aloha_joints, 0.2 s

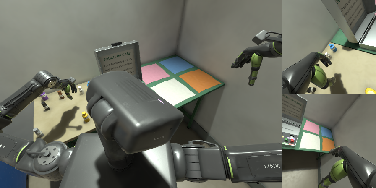R joints 24 117 20 91 116 -94 10, 314 -450 1198, 0 0 -100, 100 0 0, 96, tips 15 -12 123, 21 106 124, 4 106 125, -13 107 122, -28 104 102. L joints 93 79 -75 115 74 -76 41, 465 366 946, 2 -1 -100, -100 -7 -2, 43, tips 15 -18 124, 24 -76 126, 7 -76 125, -10 -40 66, -21 -39 59. Torso joints 292. Base. Camera -129 -58 1497, 73 1 -68, 1 -100 -1
[1.618, 1.383, -1.318, 1.999, 1.288, -1.319, 0.711, 0.45, 0.015, -0.018, 0.124, 0.024, -0.076, 0.126, 0.007, -0.076, 0.125, -0.010, -0.040, 0.066, -0.021, -0.039, 0.059, 0.418, 2.041, 0.348, 1.596, 2.032, -1.643, 0.179, 1.00, 0.015, -0.012, 0.123, 0.021, 0.106, 0.124, 0.004, 0.106, 0.125, -0.013, 0.107, 0.122, -0.028, 0.104, 0.102, 0.292, 0.000, 0.000, 0.000]

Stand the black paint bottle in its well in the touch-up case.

[1.599, 1.440, -1.303, 1.919, 1.311, -1.289, 0.608, 0.46, 0.015, -0.018, 0.124, 0.024, -0.076, 0.126, 0.007, -0.076, 0.125, -0.010, -0.040, 0.066, -0.021, -0.040, 0.059, 0.417, 2.041, 0.348, 1.596, 2.032, -1.643, 0.179, 1.00, 0.015, -0.012, 0.123, 0.021, 0.106, 0.124, 0.004, 0.106, 0.125, -0.013, 0.107, 0.122, -0.028, 0.104, 0.102, 0.292, 0.000, 0.000, 0.000]
